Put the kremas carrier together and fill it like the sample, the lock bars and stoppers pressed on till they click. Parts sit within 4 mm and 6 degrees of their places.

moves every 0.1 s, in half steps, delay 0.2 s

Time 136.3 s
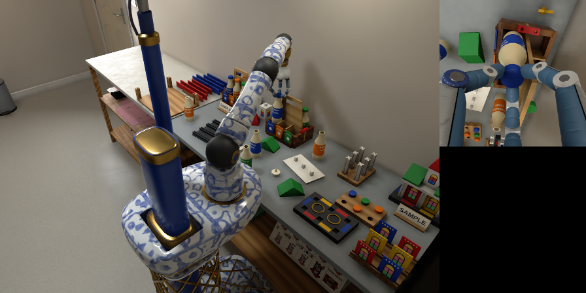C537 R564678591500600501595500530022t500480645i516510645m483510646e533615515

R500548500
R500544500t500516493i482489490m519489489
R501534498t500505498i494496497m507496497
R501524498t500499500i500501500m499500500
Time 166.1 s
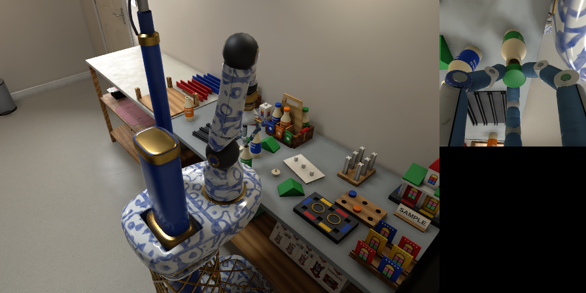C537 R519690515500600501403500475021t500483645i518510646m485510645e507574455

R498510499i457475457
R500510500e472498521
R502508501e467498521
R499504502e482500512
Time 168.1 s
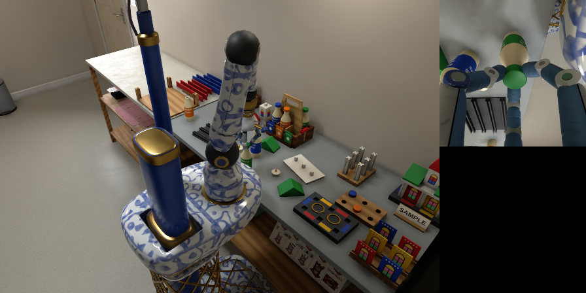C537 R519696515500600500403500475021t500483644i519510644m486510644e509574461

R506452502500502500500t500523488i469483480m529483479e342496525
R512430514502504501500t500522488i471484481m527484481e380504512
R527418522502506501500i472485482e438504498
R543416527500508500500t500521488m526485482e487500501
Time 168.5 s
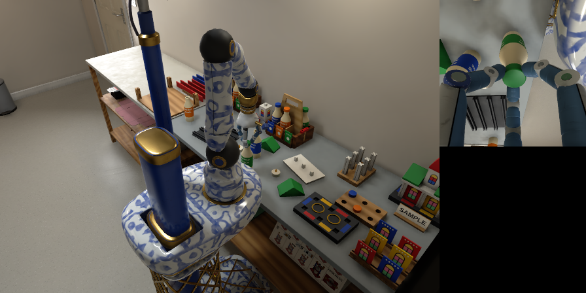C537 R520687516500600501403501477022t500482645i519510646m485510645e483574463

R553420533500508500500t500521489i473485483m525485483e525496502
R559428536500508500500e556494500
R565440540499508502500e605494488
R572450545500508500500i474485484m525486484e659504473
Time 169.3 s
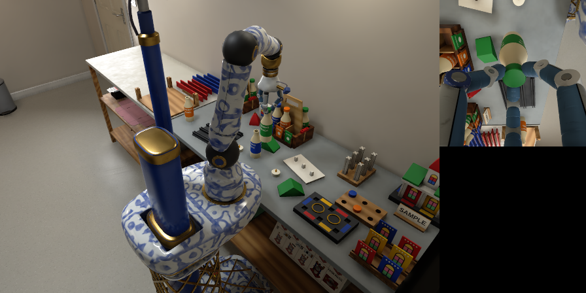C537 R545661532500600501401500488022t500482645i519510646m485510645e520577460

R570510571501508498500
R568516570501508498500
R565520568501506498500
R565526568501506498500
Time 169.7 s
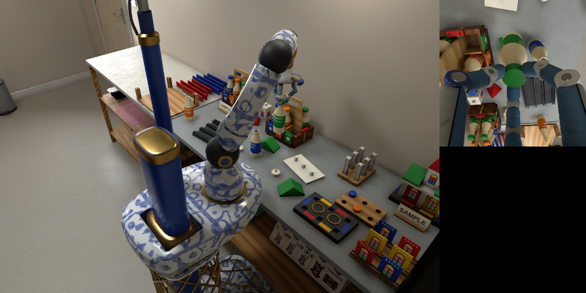C537 R561661547499600501400499495022t500482645i519510646m485510645e539588473

R560528564501508498500
R552528557502508496500
R541528543
R527528529503502499500
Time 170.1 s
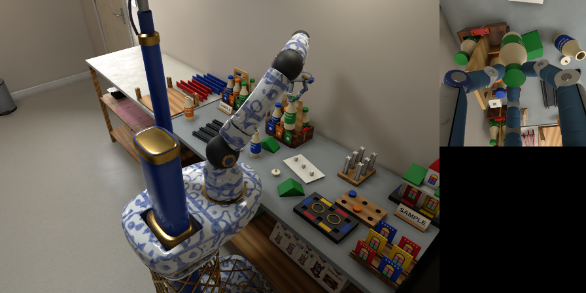C537 R575667561499600500400499501022t500482645i519510646m485510645e548602487

R515518517503502499500
hold
R499498502
hold
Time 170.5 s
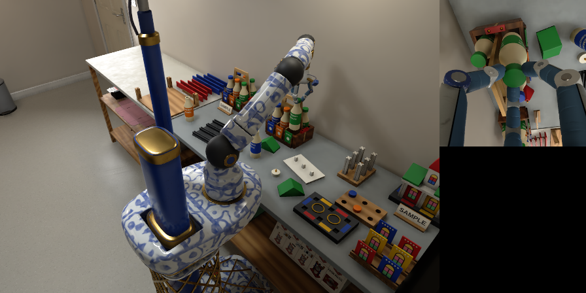C537 R581673567500600501400500504022t500482645i519510646m485510645e550607492

hold
hold
R501500503497500501500
R502502505
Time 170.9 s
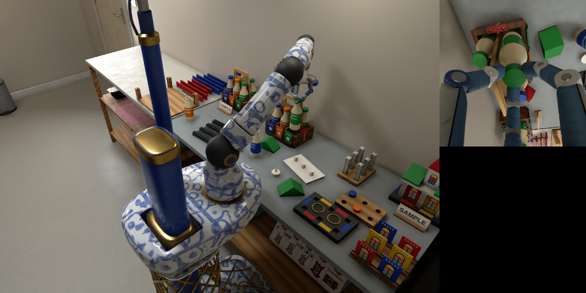C537 R581672567500600501400500504022t500482645i519510646m485510645e549607492

R501506507497498501500
R501506503
R500508500
R500508500
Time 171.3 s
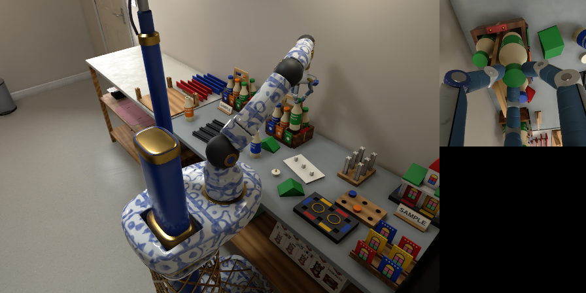C537 R582674568499600499400499503022t500482645i519510646m485510645e550609494

R498508499
R498508499
R501506498
R501506498
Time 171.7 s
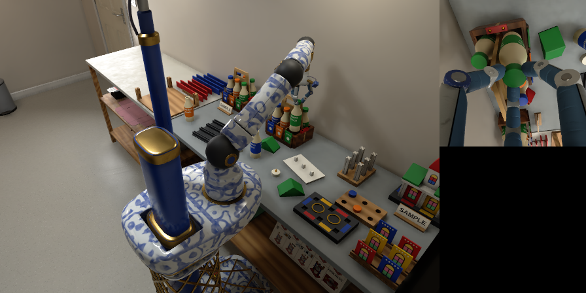C537 R581676568499600499400499503022t500482645i519510646m485510645e550609494

R500508500
R500506500
R500502500
hold
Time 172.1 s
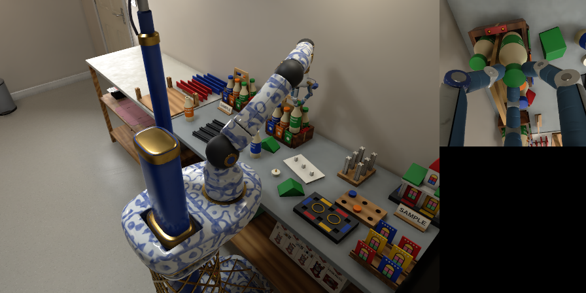C537 R582678568499600499400499503022t500482645i519510646m485510645e550610494

hold
R498520499
R498542499
R501548498
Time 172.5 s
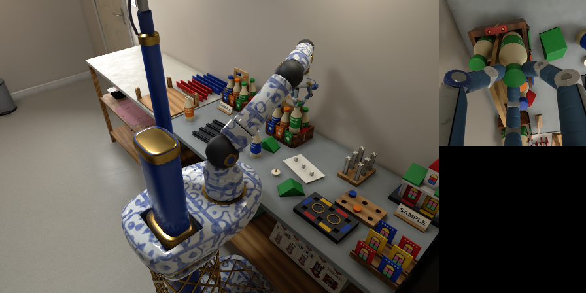C537 R582678568499600499400499503022t500482645i519510646m485510645e551610494

R501544498t500516493i480488489m519490490
R500534500t500505498i493496497m507496497
R498524499t500499500i501500500m499500500
R498512499t500499500i501501500m499500500
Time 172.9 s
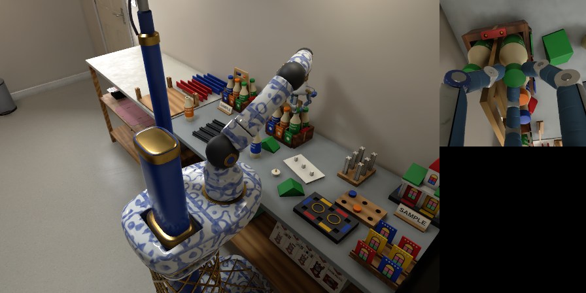C537 R582689568499600499400499503022t500482646i519510646m485510646e553613495

Rt500499499i501501499m499501499
Rt500498500i501501500m498501500
Rt500497500i502501500m498501500
Rm498501500
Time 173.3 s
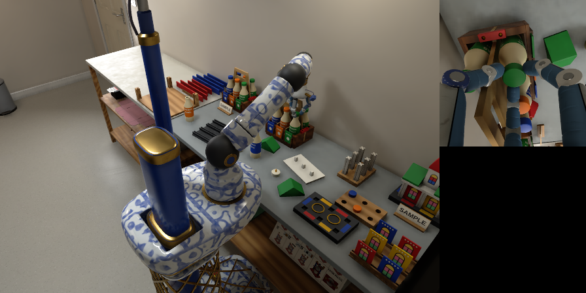C537 R581691568499600499400499503028t500479646i522511646m483511646e553613495

Ri500501500
Ri499500500
R500484500
R502458501t500501500e497494497
R500438500500504500500t500499500m498501500
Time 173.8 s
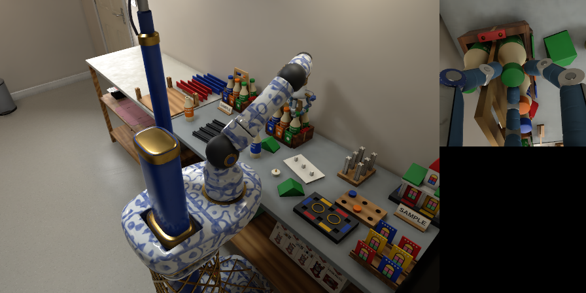C537 R581691568499600499400499503031t500476646i522512646m481512646e553613495

R500430500499508502500i500501500
R497444501499518502500t500498500m497501500
R494466500498530499500m498500501
R490482498498536499500t500499501
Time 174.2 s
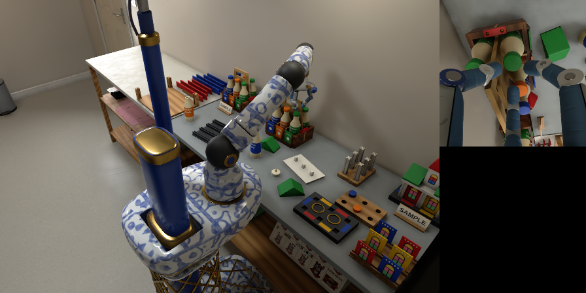C537 R581678568499600499400499508033t500476646i522512646m479513646e550610494

R489486495500536500500m499500501
R489486495500536500500t500504500i496498500m504498500
R487484495500536500500t500504499i495498499m505497498
R483484495500536500500t500511496i487493495m514492494
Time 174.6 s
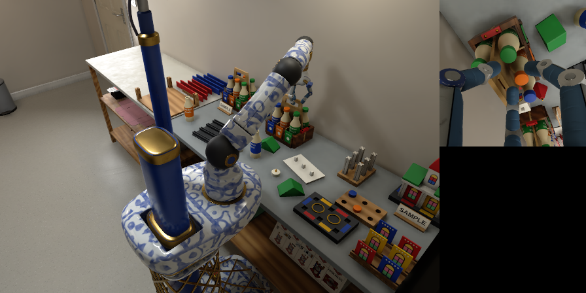C537 R579674567499600499406499534035t500475647i522512646m478513647e548607494

R483484493500536500500t500501500i499500500m502499500
R483486493500536500500t500507498i492495497m508495497
R482486492500536500500t500497501i503502502m496502502
R479484493500536500500t500497501i504502502m496503502
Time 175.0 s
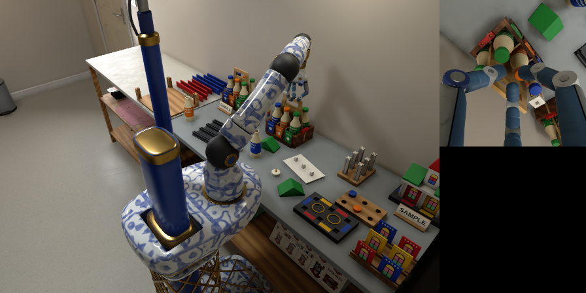C537 R576670566499600500419499558018t500482645i514509644m486508644e545602492

R480484491500536500500
R480486491500538500500m497502502
R479486493500536500500t500499501
R477484493500536500500
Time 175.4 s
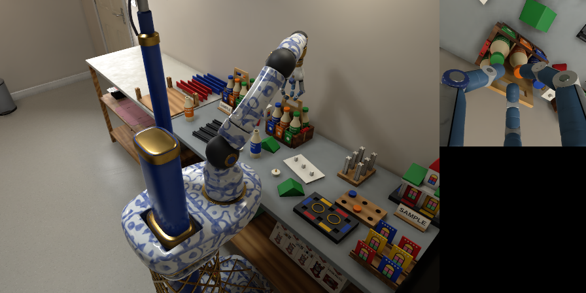C537 R571667564499600501438499579024t500479646i517510646m483510646e541597490

R478484491500536500500
R478484491500536500500
R477486493498536499500e487486490
R475486492497536501500
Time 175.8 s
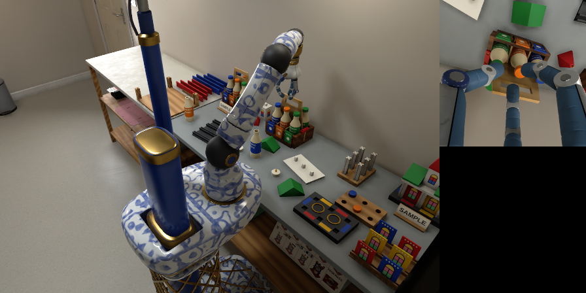C537 R566664563499600501462498593026t500479647i518510646m482511647e536593488

R478484491499536502500
R475484492500536500500
R475486492500536500500
R478486491500536500500
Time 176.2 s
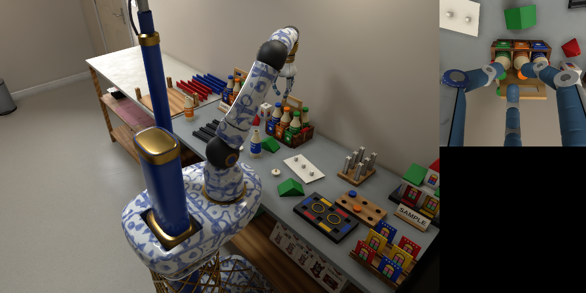C537 R561661561499600501489499599026t500479647i518510646m482511647e532589485

R476484490500536500500
R476484490500536500500
R475484492500536500500
R473484491498534499500
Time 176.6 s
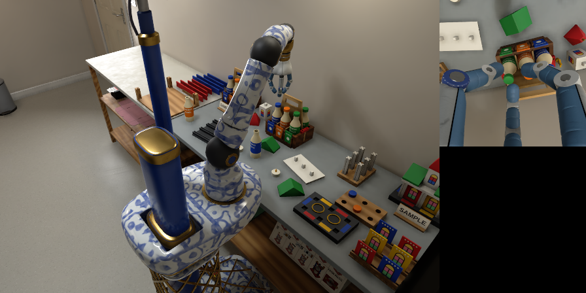C537 R556658559500600501517499599026t500479647i518510646m482511647e527585483

R472482490497528501500
R477486493499518502500
R491494496
hold
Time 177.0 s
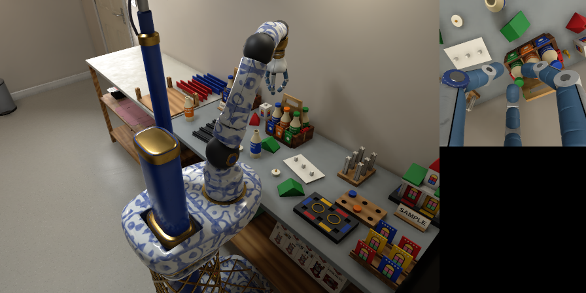C537 R550654557500600501540499592026t500479647i518510646m482511647e522583481

hold
B501500500
B507500500
B517500501
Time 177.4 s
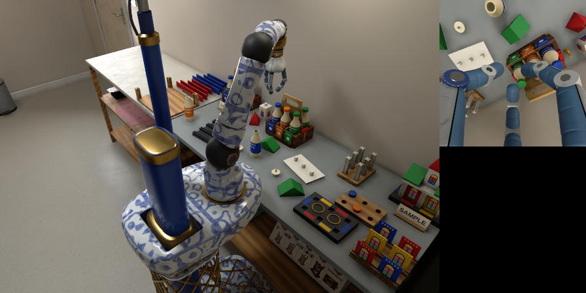C537 R549654557499600501541499591026t500479647i518510646m482511647e522583481

R504502502 B524501501
B525501501
B519500501
hold
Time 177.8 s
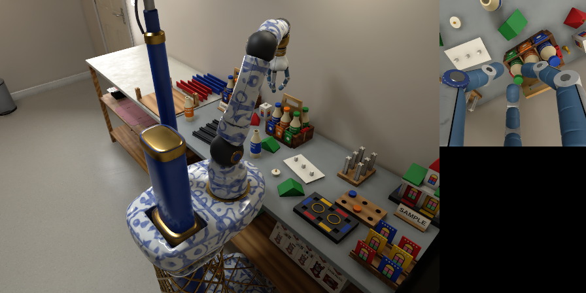C537 R556654563499600501541500591026t500479647i518510646m482511647e529583487

hold
hold
hold
hold
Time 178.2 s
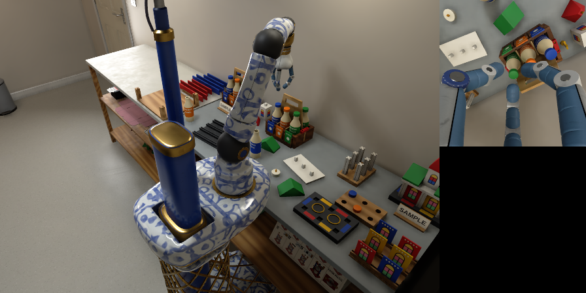C537 R557654564499600501540499591026t500479647i518510646m482511647e531583488

hold
hold
R514510513500506500500
R530520528500514500500
